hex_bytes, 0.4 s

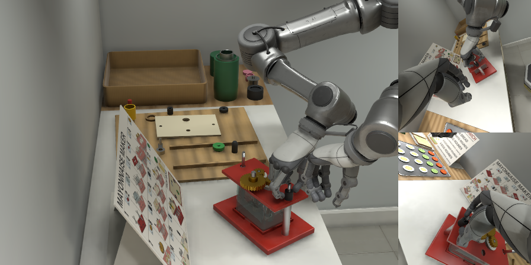R 206 791 1125, -4 100 0, -82 -3 -57, 17, tips 16 27 122, 18 73 124, 7 47 76, -11 43 69. L 260 677 954, 0 100 0, 60 0 -80, 14, tips 16 -35 134, 25 -66 135, 6 -66 135, -11 -66 131. Base. Camera 925, 0 49 87, 100 0 0

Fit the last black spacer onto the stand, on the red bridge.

57D7156888067FC882D618008008008008008008008028188008008107FE808802800800800DCE800800800800800800800800800800800800800800800
